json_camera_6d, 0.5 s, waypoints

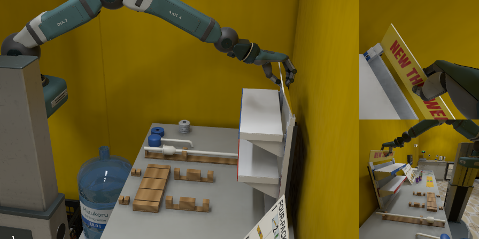R 326 -111 1378, 42 86 28, 90 -43 -5, 0, tips 17 42 121, 23 58 124, 5 53 120. Base. Camera 965, 0 -89 -45
{"arm": {"position": [0.326, -0.111, 1.378], "rotation": [-0.072, -0.273, 0.959, 0.903, -0.426, -0.053], "gripper": 0.000, "thumb": [0.017, 0.042, 0.121], "index": [0.023, 0.058, 0.124], "middle": [0.005, 0.053, 0.120]}, "base": [0.000, 0.000, 0.000]}

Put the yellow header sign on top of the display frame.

{"arm": {"position": [0.336, -0.103, 1.380], "rotation": [-0.100, -0.267, 0.958, 0.946, -0.324, 0.009], "gripper": 0.000, "thumb": [0.018, 0.053, 0.116], "index": [0.021, 0.051, 0.121], "middle": [0.005, 0.047, 0.117]}, "base": [0.001, 0.000, 0.000]}
